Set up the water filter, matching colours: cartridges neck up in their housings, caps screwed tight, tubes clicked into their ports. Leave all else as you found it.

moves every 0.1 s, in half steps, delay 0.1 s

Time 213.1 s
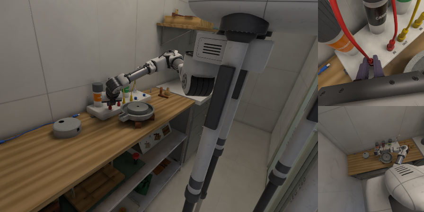C525 R435614482472575560591500542013e522539494

R500498500
hold
hold
R500498498500500500515
hold
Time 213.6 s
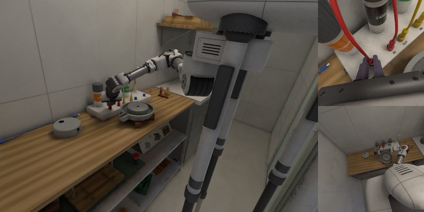C525 R435614482473576559591500542013e523538494

hold
hold
R502500500
hold
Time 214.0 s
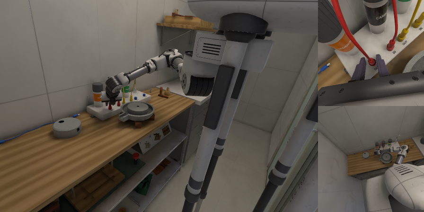C525 R435613482473576559591500542028e523538494

R502492498
R504478490
R507462472502496494504
R509452448506486486500
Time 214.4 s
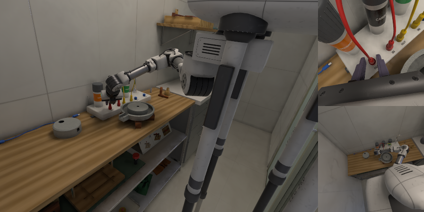C525 R436611481473576559591500542028e523537494

R505454426510472474500e454450481
R496468416515458460500e427444469
R487480420519448452500e417448461
R479490432519446448500e417460457
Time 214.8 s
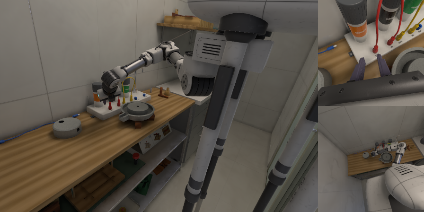C525 R436602464476577560572473564032e510526488

R473496444519446448500e423468457
R469500453517444446500e429472455
R465504461517444446500
R463508467515444446500
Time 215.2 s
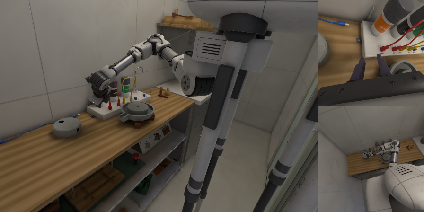C525 R431602455481577561535447577032e499521482

R458510475515444446500
R454512479513444446500
R448514485513444446500e447498455
R444516491513444446500e449500455
